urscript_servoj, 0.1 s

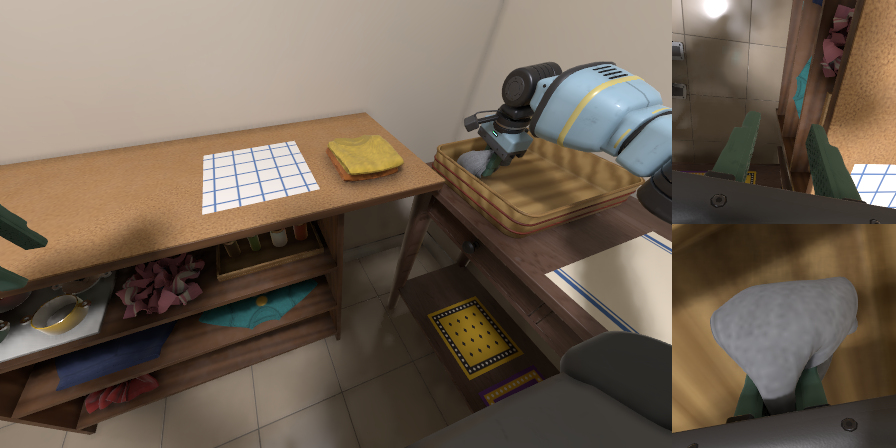R joints 127 54 -90 50 84 -85 -85, 633 -577 838, 12 -11 -99, 98 -13 14, 14. L joints 154 52 -98 111 -74 93 -35, 490 244 978, 14 -1 -99, 99 -7 14, 41. Torso joints 288. Base. Head -19 45. Camera 227 -26 1192, 67 -23 -70, -32 -95 0
servoj([2.2112, 0.9424, -1.5703, 0.8775, 1.4643, -1.4794, -1.4902]) # right
rq_move(222) # right
servoj([2.6897, 0.9018, -1.7150, 1.9427, -1.2904, 1.6178, -0.6049]) # left
rq_move(161) # left
set_torso([0.288])
set_base([0.000, 0.000, 0.0000])
set_head([-0.3286, 0.7808])

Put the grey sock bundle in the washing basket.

servoj([2.2113, 0.9421, -1.5701, 0.8785, 1.4640, -1.4801, -1.4892]) # right
rq_move(135) # right
set_head([-0.3260, 0.7807])
